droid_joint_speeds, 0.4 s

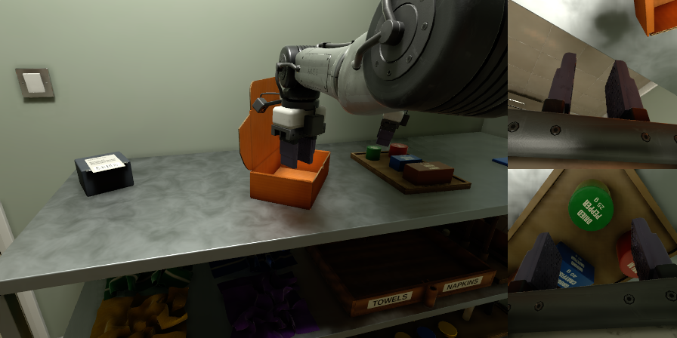R joints -63 46 -33 108 -36 -38 91, -106 -324 87, 17 -3 -98, -17 -99 0, 72. L joints -9 34 -62 125 7 -90 27, 136 122 151, 0 0 -100, -64 -77 0, 33. Torso joints 701. Base. Camera 91 676 347, 22 -90 -37, -97 -24 0

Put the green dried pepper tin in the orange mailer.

[0.28, -0.09, -0.10, -0.31, 0.08, 0.12, -0.03, 0.45, 0.00, 0.00, 0.00, 0.00, 0.00, 0.00, 0.00, 0.65, -0.001, 0.000, 0.000, 0.000]
